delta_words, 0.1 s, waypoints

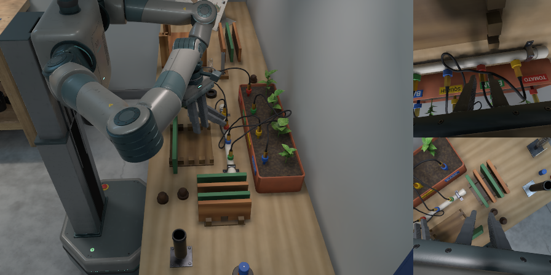R -19 759 868, 13 98 -11, -64 0 -77, 28. L 65 977 1156, 79 61 4, -5 1 100, 28. Base. Camera 1055, 0 68 73, 100 0 0

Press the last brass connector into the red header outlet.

R right 0 tipaway 0 L left 38 up 66 away 1 tipaway 0 B499501500
